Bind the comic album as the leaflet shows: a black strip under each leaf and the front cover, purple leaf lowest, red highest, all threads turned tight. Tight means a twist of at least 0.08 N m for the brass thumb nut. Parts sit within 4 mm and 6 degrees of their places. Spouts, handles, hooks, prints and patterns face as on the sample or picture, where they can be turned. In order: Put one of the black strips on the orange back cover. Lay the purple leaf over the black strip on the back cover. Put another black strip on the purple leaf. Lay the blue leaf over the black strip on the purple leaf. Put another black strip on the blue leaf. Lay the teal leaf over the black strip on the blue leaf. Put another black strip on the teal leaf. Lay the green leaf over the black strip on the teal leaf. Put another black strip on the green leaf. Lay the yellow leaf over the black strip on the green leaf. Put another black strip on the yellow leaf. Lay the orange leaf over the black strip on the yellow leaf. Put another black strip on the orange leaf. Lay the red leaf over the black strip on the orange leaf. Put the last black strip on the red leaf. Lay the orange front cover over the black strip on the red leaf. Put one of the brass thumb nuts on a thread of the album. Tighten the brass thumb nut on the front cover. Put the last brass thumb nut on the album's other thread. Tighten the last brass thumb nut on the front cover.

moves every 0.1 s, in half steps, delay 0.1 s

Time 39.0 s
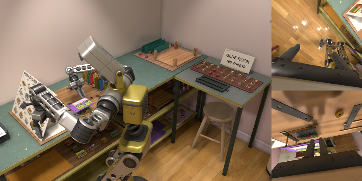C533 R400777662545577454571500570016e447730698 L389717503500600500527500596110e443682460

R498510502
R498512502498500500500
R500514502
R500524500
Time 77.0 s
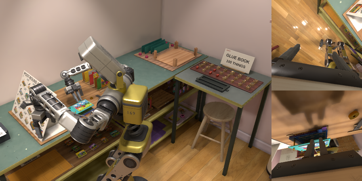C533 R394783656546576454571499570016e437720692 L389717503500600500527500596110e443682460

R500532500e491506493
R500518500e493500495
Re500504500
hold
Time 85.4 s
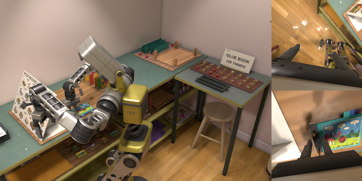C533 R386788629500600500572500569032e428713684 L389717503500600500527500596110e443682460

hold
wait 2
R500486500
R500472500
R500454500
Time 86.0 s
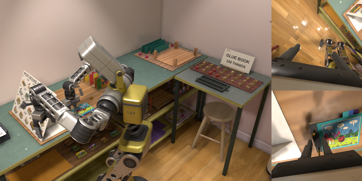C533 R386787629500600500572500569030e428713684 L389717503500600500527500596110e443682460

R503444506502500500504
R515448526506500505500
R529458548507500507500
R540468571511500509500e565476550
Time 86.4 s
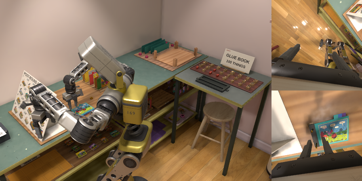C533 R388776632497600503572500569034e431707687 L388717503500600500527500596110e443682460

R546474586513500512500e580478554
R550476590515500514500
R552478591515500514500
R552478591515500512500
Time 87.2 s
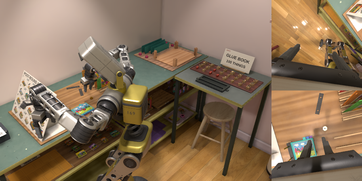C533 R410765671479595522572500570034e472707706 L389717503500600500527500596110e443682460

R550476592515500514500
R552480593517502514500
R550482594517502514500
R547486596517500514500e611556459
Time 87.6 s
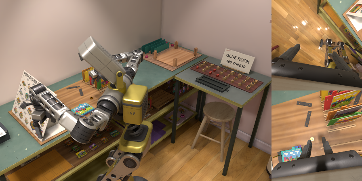C533 R420761691468589532572500570034e499716706 L389717503500600500527500596110e443682460

R547490596518500516500e605560446
R545496598520500518500e594554438
R541502597520500518500e582542437
R536508589520500516500e563534443
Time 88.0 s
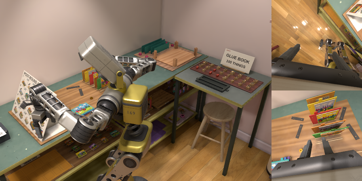C533 R430759712457579543572501570034e522728695 L389717503500600500527500596110e443682460

R529508576518500516500e546526451
R520508555513500512500e532520465
R512506534509500509500
R504502517
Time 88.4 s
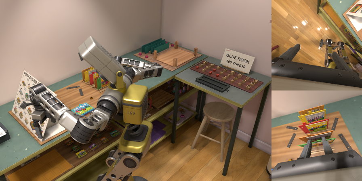C533 R436761726449569551571500570034e533734685 L389717503500600500527500596110e443682460

hold
hold
hold
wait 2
R498500498
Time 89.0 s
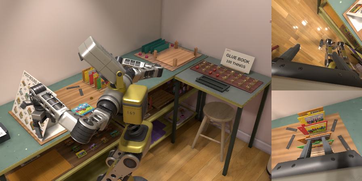C533 R436761728449568552571500570034e534735683 L389717503500600500527500596110e443682460

hold
hold
hold
R500514500
R500526500
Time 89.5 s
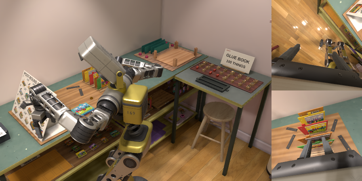C533 R436761727449568552571500570034e534735683 L389717503500600500527500596110e443682460

R500532500500502500500
R500528500
R500516500
R500506500
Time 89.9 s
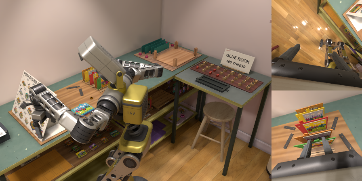C533 R436767727449568553572500569034e534735683 L389717503500600500527500596110e443682460

hold
hold
R500498500500500500479
hold
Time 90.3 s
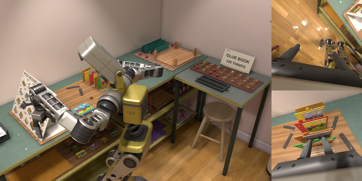C533 R436768727449568553572500569034e534735683 L389717503500600500527500596110e443682460

hold
hold
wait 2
R500486500e498504500
R500472498498500498500e498502504
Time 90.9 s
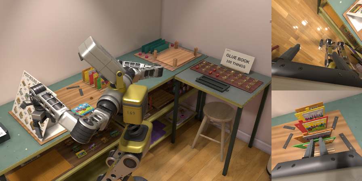C533 R436767727449568553572500569016e534735683 L389717503500600500527500596110e443682460

R497462492494500495500e488492515
R490462485491500491500e479484528
R483478472484500484500e463476542
R478498461476500477500
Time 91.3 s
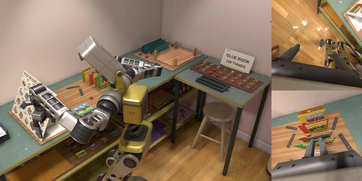C533 R435760726451572550572500569016e531734686 L389717503500600500527500596110e443682460

R477508455473500475500
R477508453473500475500
R477506453473500473500
R477506453473500473500
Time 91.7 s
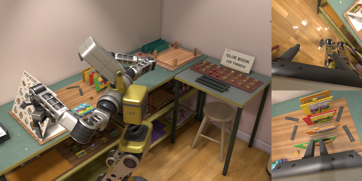C533 R430760716466587535572500569016e520726697 L389717503500600500527500596110e443682460

R475508451473500475500
R474508449473500475500
R470508446473500475500
R466510444473500475500
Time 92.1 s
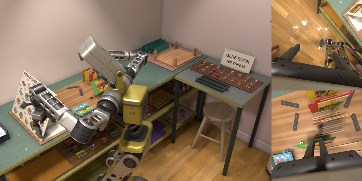C533 R425762706485597516572500569016e505719704 L389717503500600500527500596110e443682460

R464512442473500475500
R463512439473498475500e414466508
R461512435473500475500e413468504
R459512433473500475500e410476498
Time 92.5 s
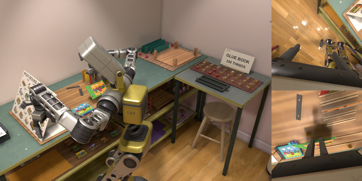C533 R417764693504600496572500570016e486712707 L389717503500600500527500596110e443682460

R456516430473500475500e406484491
R452518430473500475500e399488482
R450516428473500475500
R450516428473500475500
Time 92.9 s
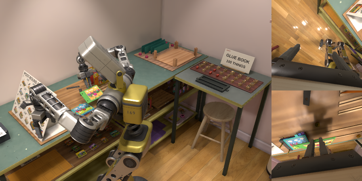C533 R408767678523594476572500570016e465707705 L389717503500600500527500596110e443682460

R448516426473500475500
R448518428472500477500
R453522432476500477500
R460524441478500479500
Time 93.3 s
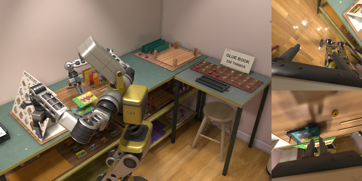C533 R397771662541581458572500570016e444711697 L389717503500600500527500596110e443682460

R472524461485500486500
R484524480493500495500
R493514493
R498504498500500500500
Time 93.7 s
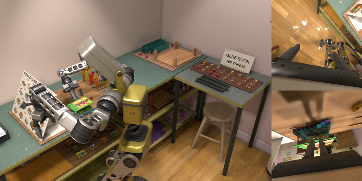C533 R391776653549571450572500570016e433718689 L388717503500600500527500596110e443682460

hold
R500500502
hold
R502506502500500498500
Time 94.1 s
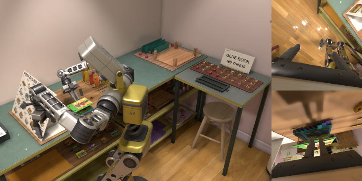C533 R390777652549571450572500570016e432718689 L389717503500600500527500596110e443682460

R502512500498500498500
R500514500498500498500
R500516500
R500524500
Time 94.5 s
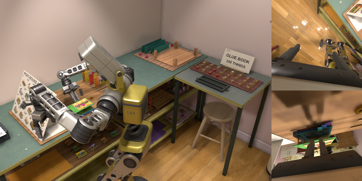C533 R390779653550570449572499570016e432720688 L389717503500600500527500596110e443682460

R500534500
R500534498
R500528498
R500516500e496500496
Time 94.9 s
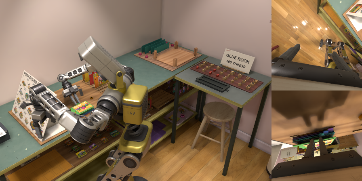C533 R390786652550570449572499570016e431723687 L389717503500600500527500596110e443682460

hold
hold
hold
R500500500500500500507
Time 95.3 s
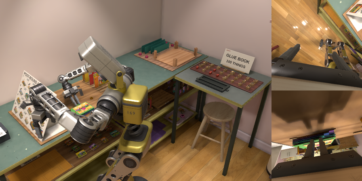C533 R391787652550570449572499570016e430723686 L389717503500600500527500596110e443682460

hold
hold
hold
R496488504
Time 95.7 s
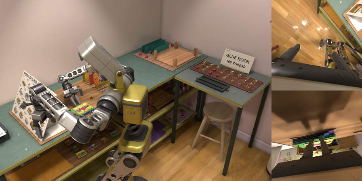C533 R391787652550570449572499570023e430723686 L389717503500600500527500596110e443682460

R493476509502500500506
R489468523506504503500
R489470539511508507500
R492486553517512512500
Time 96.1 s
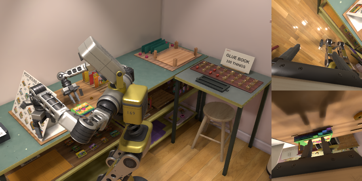C533 R389782656548572450573498568029e430721687 L388717503500600500527500596110e443682460

R495502564522514515500
R498510570526516515500
R498512572528516515500
R498512572528516517500
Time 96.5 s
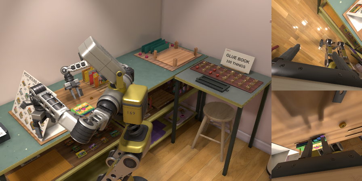C533 R388782670535585459580496559029e437716693 L389717503500600500527500596110e443682460

R498512572528516517500
R498510572526518517500e536478520
R498510572526518517500e532480518
R498508572528516517500e534490518
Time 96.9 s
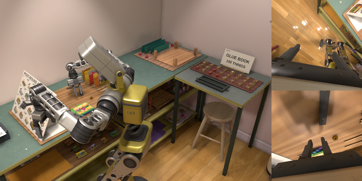C533 R387785686519595474588496548029e445712698 L389717503500600500527500596110e443682460

R498510572528516515500e532496516
R498508570526516515500e527496513
R499508564524514515500e529496511
R498504548519510512500e523498509
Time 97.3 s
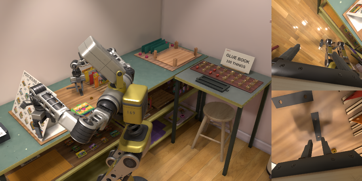C533 R387787701505600492593498536029e452711701 L389717503500600500527500596110e443682460

R499502530511506507500e514494504
R498502516506504503500
hold
R500500500500500500500
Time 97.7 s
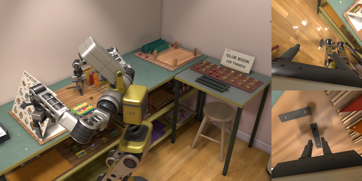C533 R386787707500600500595500532029e455710702 L389717503500600500527500596110e443682460

hold
R502502500
R500514500
R500528500
R500534500
R500532500
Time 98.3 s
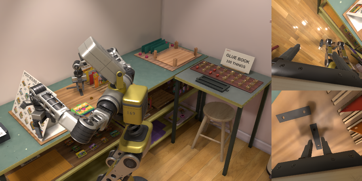C533 R386790707500600500595500532029e454711702 L389717503500600500527500596110e443682460

R500520500
hold
hold
R500500500500500500487
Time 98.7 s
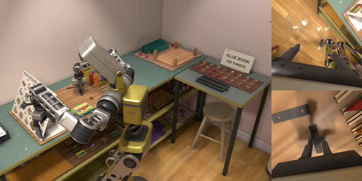C533 R386794707500600500595500532029e453713702 L389717503500600500527500596110e443682460

hold
hold
hold
R500500500500500500493
R500500500500500500504
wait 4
R500486500
R501472494
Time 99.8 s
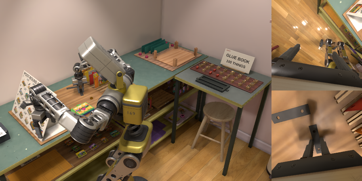C533 R386794707500600500595500532022e453713702 L389717503500600500527500596110e443682460

R499464472500496500500
R498464445500490500500
R499470419500486500500
R499476403500484500500
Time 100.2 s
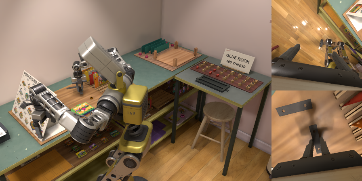C533 R386788701500600500594500535022e455710702 L389717503500600500527500596110e443682460

R500480393500484500500e485480492
R500480391500482500500e475478487
R500480391500482500500e466482482
R498482393498482500500e464484480
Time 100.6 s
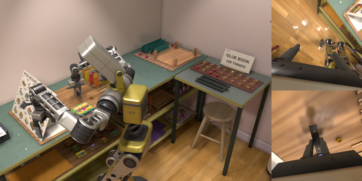C533 R386783679499600501588500547022e452706701 L389717503500600500527500596110e443682460

R498480393498482500500
R500480391498482500500
R500482391500482500500
R498484393500484500500
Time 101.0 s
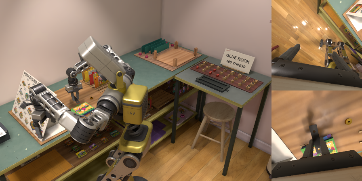C533 R386778655500600500581500558022e443703695 L389717503500600500527500596110e443682460

R499484401500484500500
R500486413498486500500e455484457
R499492437498490500500
R499500460500494500500
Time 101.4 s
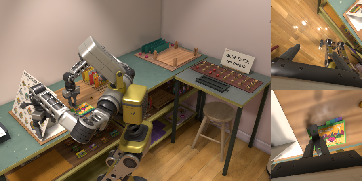C533 R387775634500600500574500567022e432700686 L389717503500600500527500596110e443682460

R500514480500496500500
R501522494
R500516500
R500506500
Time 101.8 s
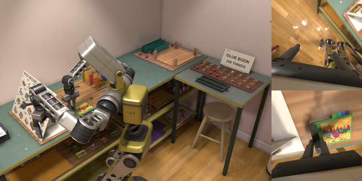C533 R387777628500600500572500570022e429700683 L389717503500600500527500596110e443682460

hold
hold
R500508502
R500516502
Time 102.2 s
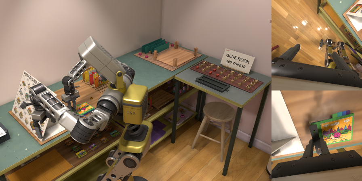C533 R387778628500600500572500570022e428701683 L389717503500600500527500596110e443682460

R500526500
R500532498
R500532500
R500526500
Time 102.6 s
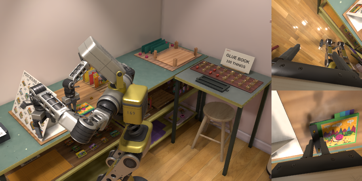C533 R387784628500600500572500570022e427703682 L389717503500600500527500596110e443682460

R500516500498500500500
hold
hold
hold
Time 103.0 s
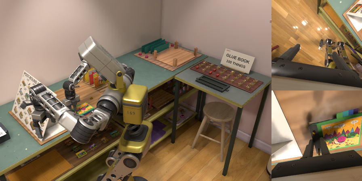C533 R387787628500600499572500570022e427706682 L389717503500600500527500596110e443682460

R500498500500500500510
R500498500500500500508
R500500500
hold
hold
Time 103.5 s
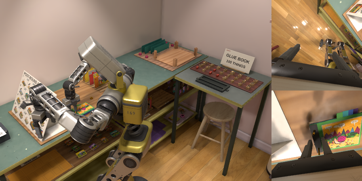C533 R387787628500600499572500570030e427705682 L389717503500600500527500596110e443682460

hold
R500486500
R500470502
R500456504502500500500
R501450510502500502504
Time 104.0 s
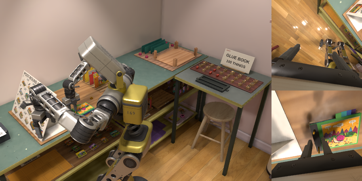C533 R387784629500600500572500570030e428704683 L389717503500600500527500596110e443682460

R504456537506500505500
R509464565509500509500e544472533
R514474590513500512500e559476543
R514480602517500514500
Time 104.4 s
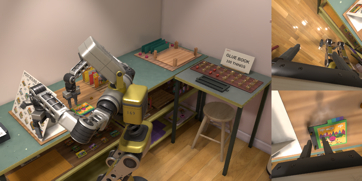C533 R387775636496600504572500570034e434699687 L388717503500600500527500596110e443682460

R514482606517500514500
R514482606516500516500
R516482607516500516500
R516480607517500514500e583504534
